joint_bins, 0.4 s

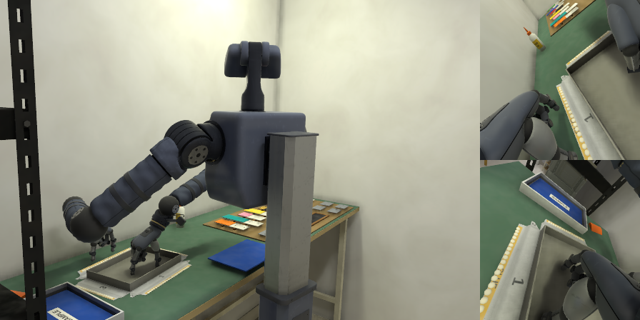R joints 66 -3 -112 85 59 -33 12, 335 204 17, 0 0 -100, -1 100 0, 54, tips 15 0 124, 15 94 125, 6 43 75, -10 40 66, -22 39 60. L joints 27 44 -34 81 83 -65 -61, 519 268 29, 0 -1 -100, -35 94 -1, 53, tips 14 -1 124, 15 -94 125, 6 -43 75, -10 -40 67, -22 -39 60. Torso joints 826. Base. Camera -765 835 583, 71 -69 -15, -69 -72 3

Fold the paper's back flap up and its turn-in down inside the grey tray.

128 128 128 128 128 128 128 102 127 128 129 128 128 128 128 128 128 128 128 128 128 128 128 128 128 128 126 128 128 126 139 128 128 128 128 128 128 128 128 128 128 128 128 128 128 128 128 128 128 128
